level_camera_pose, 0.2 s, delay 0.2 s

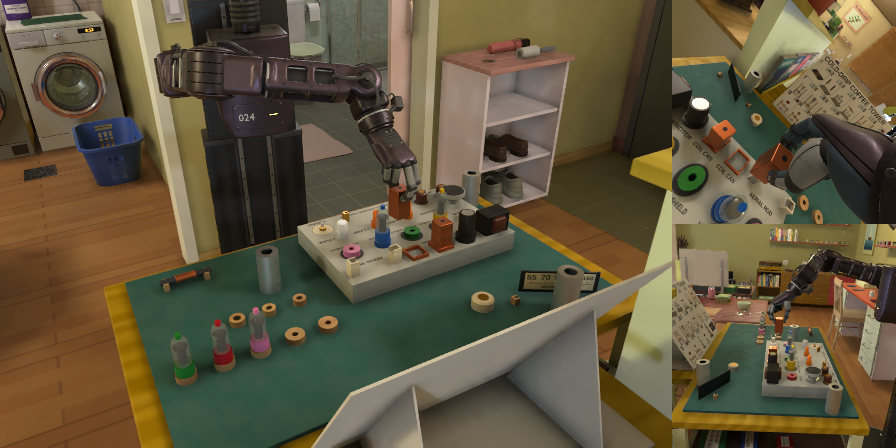R 100 450 921, 0 100 0, 55 0 -83, 25, tips 12 21 104, 20 59 105, 5 59 105, -8 35 47, -18 35 43. Base. Camera 640, -2 49 87, 100 4 0
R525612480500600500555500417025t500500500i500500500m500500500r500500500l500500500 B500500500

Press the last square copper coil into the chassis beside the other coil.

R534627479500600500546500411011t501512497i499495499m500494498
